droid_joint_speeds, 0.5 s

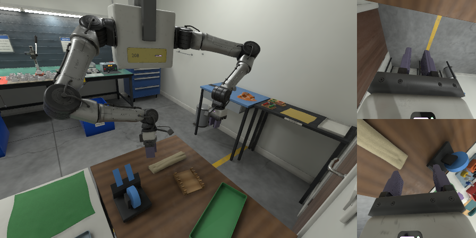R joints 54 27 -108 111 21 -81 37, 378 -84 127, 42 -6 -91, 81 -42 40, 70. L joints 83 56 -124 119 64 -59 -10, 379 280 209, 0 0 -100, -99 -14 0, 25. Torso joints 569. Base. Camera 938 -286 644, -75 45 -48, 47 88 8

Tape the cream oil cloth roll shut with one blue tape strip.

[0.29, 0.36, -0.50, 0.29, -0.67, 0.37, -0.60, 0.25, 0.00, 0.00, 0.00, 0.00, 0.00, 0.00, 0.00, 0.73, 0.002, 0.000, 0.000, 0.000]
